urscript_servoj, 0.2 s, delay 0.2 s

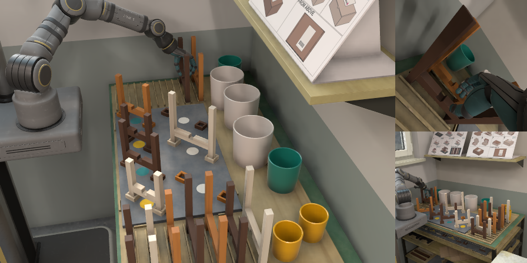R joints -64 59 -45 77 18 28 30, 565 276 106, 0 -10 -99, 100 -1 0, 24, tips 13 21 105, 20 58 105, 6 58 105. Torso joints 589. Base. Camera 319 -1204 929, 16 79 -59, 98 -20 -1
servoj([-1.1133, 1.0368, -0.7858, 1.3494, 0.3074, 0.4910, 0.5315])
rq_move(180)
set_thumb([0.013, 0.021, 0.105])
set_index([0.020, 0.058, 0.105])
set_middle([0.006, 0.058, 0.105])
set_torso([0.589])
set_base([0.000, 0.000, 0.0000])

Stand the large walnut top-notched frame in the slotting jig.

servoj([-1.0969, 1.1140, -0.7574, 1.3374, 0.3224, 0.4292, 0.5585])
set_thumb([0.013, 0.022, 0.105])
